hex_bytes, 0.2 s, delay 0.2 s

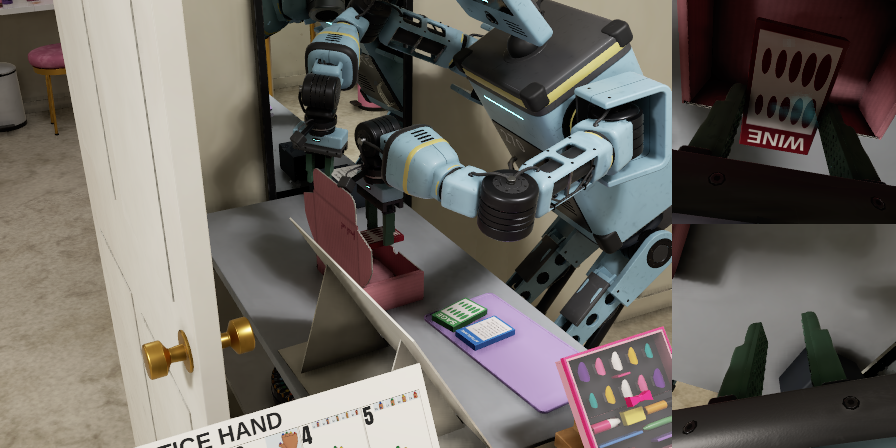R -61 711 1670, -7 99 13, -94 -10 33, 29. L 64 754 1477, 1 100 0, -43 0 90, 57. Base. Camera 875, -2 44 90, 100 3 0

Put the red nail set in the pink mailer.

800800800800800800BCF8308079ED8008008008F3800800800
